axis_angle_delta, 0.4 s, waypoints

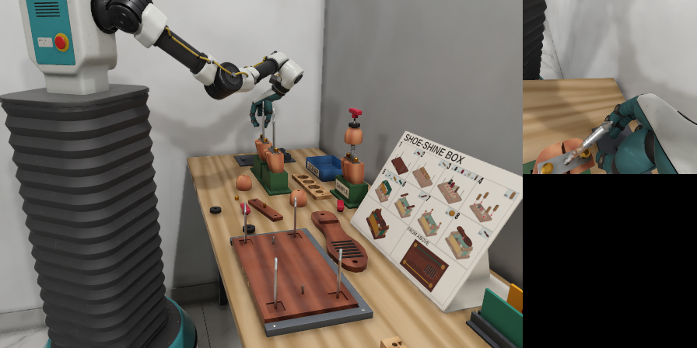R 463 -392 190, -13 3 -99, 17 98 1, 22, tips 15 28 124, 24 65 125, 7 66 125, -10 40 66, -22 39 60. Base. Camera -1015 -950 536, 88 33 -33, 35 -94 -1

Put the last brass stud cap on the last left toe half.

position: -0.5 3.6 1.4; rotation: -0.70 -0.53 0.48 12.6; gripper: 2.6; thumb: 0.0 -0.2 0.0; index: 0.0 0.2 0.0; middle: 0.0 0.2 0.0; ring: 0.0 0.0 0.0; little: 0.0 0.0 0.0
base: 0.0 0.0 0.0
